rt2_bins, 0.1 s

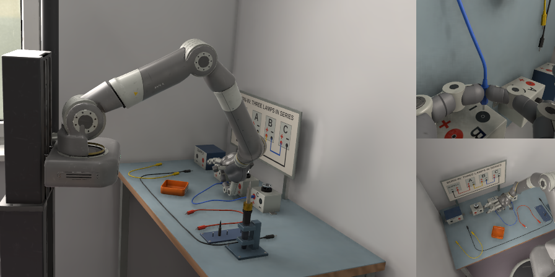R 563 351 840, -20 66 -72, -21 69 69, 1, tips 0 -14 158, 30 99 175, 0 10 161, -30 99 175. Camera 204 -1486 1487, 15 96 -24, 99 -14 7

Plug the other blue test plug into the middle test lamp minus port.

0 128 128 128 128 128 128 255 128 128 128 128 128 128 128 128 128 128 128 128
